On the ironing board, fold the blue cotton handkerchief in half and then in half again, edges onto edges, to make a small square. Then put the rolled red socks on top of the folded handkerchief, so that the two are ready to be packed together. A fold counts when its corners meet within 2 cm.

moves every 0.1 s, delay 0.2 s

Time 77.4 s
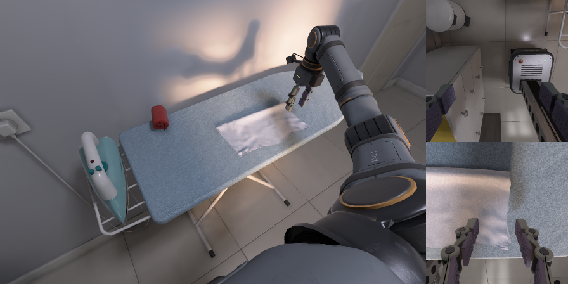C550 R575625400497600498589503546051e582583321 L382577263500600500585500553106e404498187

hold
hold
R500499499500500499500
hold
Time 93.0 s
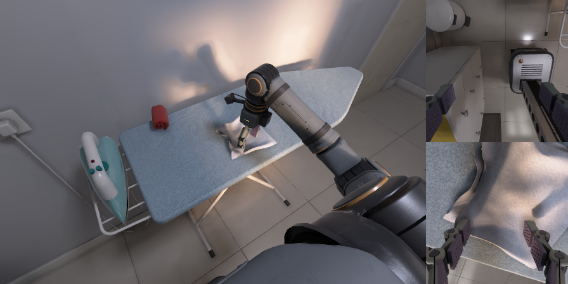C550 R528632364497600501561502579072e581602307 L382577263500600500585500553106e405498187

R501489499
hold
hold
hold
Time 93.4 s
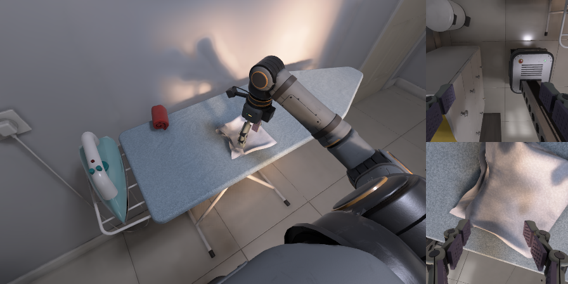C550 R528627364495600504561500579072e586597308 L382577263500600500585500553106e404498188

R500498500501504500487
R499498501501509501465
R498497502502514502500
R498497503502518502460
R498497503502520502460
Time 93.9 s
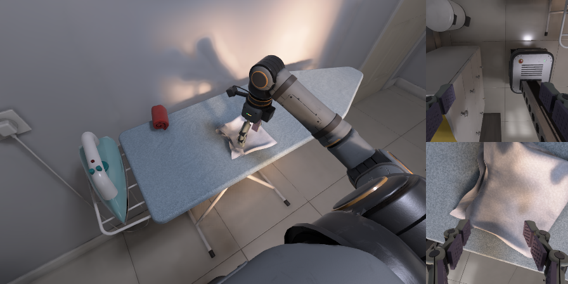C550 R528627365495600505565500576071e586596308 L382577263500600500585500553106e405498188

R498499504502520502460
R497503504501517501470
R497509503500513500500
R496515502498508499500
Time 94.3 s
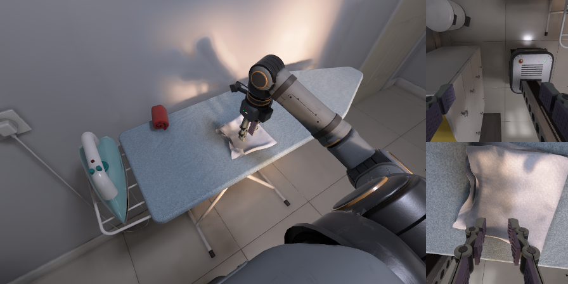C550 R527626366494599508580500560023e586597308 L382577263500600500585500553106e405498188

R497519501497504498500
R498518500
R500515499
hold
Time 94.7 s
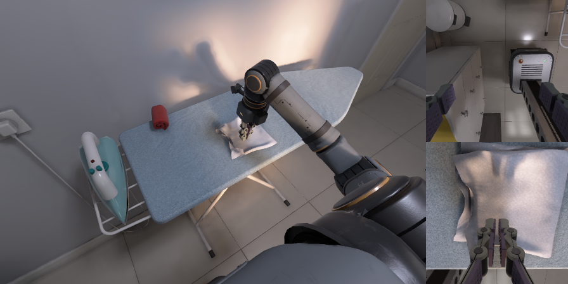C550 R525631367495600507587501550004e580603307 L382577263500600500585500553106e405498188

R502503499
R503500500
R504499501
R505499502
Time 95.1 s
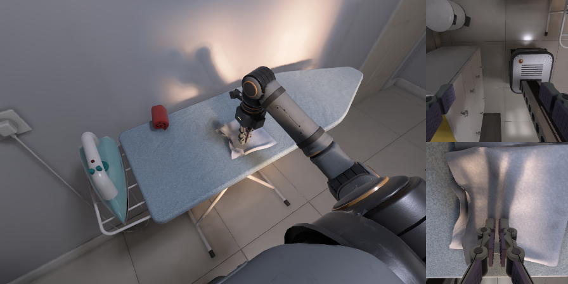C550 R525635367496600506587500549004e578605306 L382577263500600500585500553106e405498187

R506499503
R507499503
R506499502
R505499501
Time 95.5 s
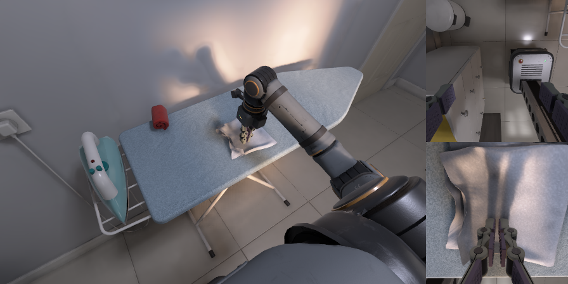C550 R526635368496600506587500549004e580604306 L382577263500600500585500553106e405498187

hold
hold
R500499499
hold
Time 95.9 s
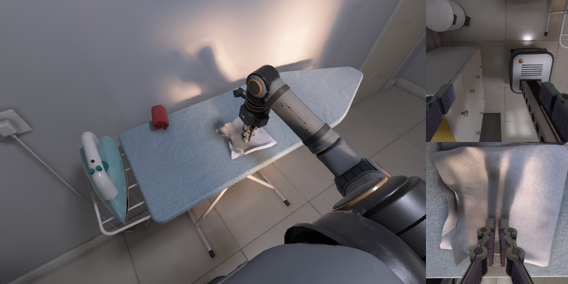C550 R528635369496600506587500550004e581602307 L382577263500600500585500553106e405498187

hold
R500500499
R501501499
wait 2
R503500501
R505500502
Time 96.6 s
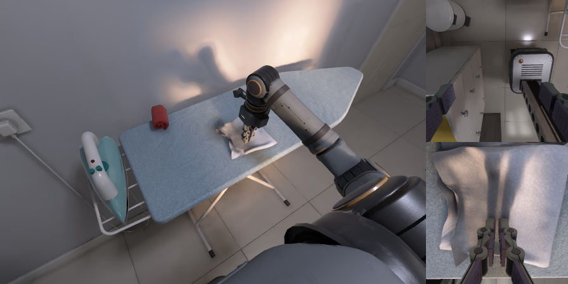C550 R528635369496600506587500550004e581602307 L382577263500600500585500553106e405498188

R508500504
R508500503
R506500502
hold
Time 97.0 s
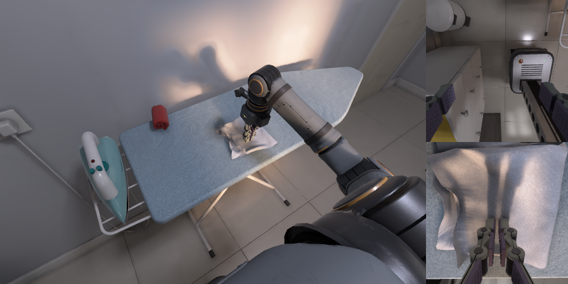C550 R530635370496600506587500550004e582601307 L382577263500600500585500553106e405498188

R502500500
hold
hold
hold
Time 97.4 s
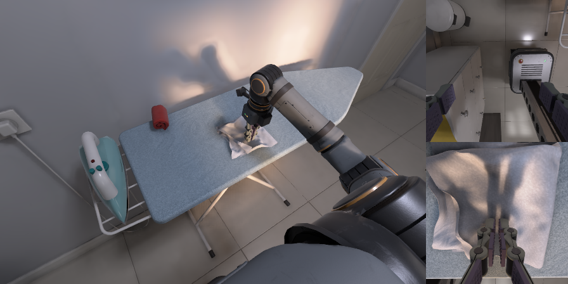C550 R531635371496600506587500550004e583600307 L382577263500600500585500553106e405498188

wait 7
R498500498
R495500496
R493500495
R492500494
hold
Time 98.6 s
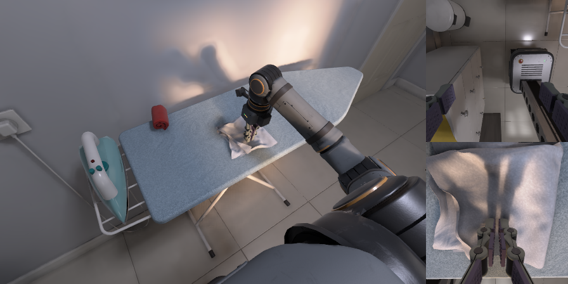C550 R530635370496600506587500549004e583601307 L382577263500600500585500553106e404498188

R496499497500500500504
R499493498
R499486499500500500514
R496476501500500503500
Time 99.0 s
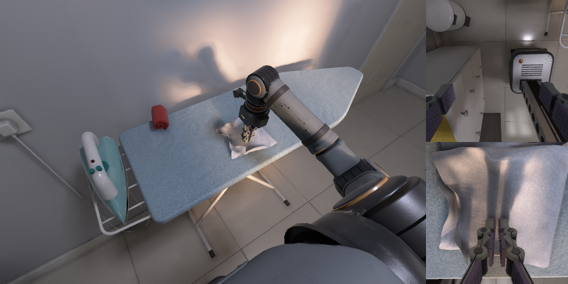C550 R528635369497600506587500549005e581603307 L382577263500600500585500553106e405498188

R489470502502500505525
R479472500507500507500
R471479497511500507521
R471490494512500505500
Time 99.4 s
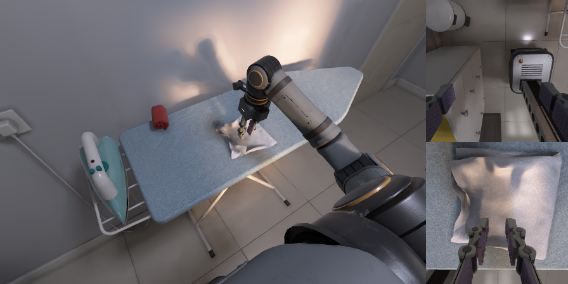C550 R526628370493599507587502549029e581600309 L382577263500600500585500553106e405498187

R476497494511500503500
R486500495507500502500
hold
hold
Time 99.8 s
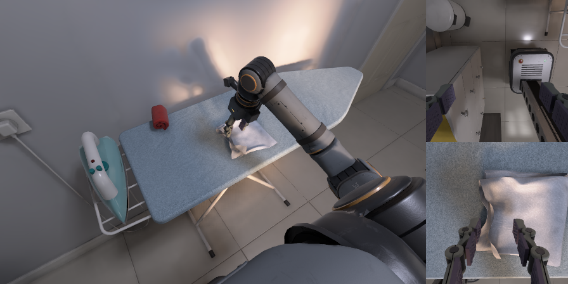C550 R516624368488597521587500550045e578604308 L382577263500600500585500553106e405498188

hold
hold
R500507499499500499500
R499514498498500498500
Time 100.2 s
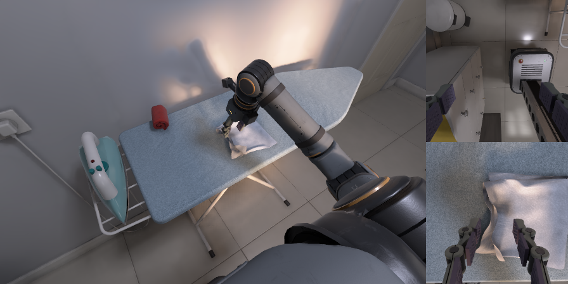C550 R515624368487597522587500550045e577605307 L382577263500600500585500553106e405498188

R498521497497500498500
R498523497496500498500
R499520498
R500515499
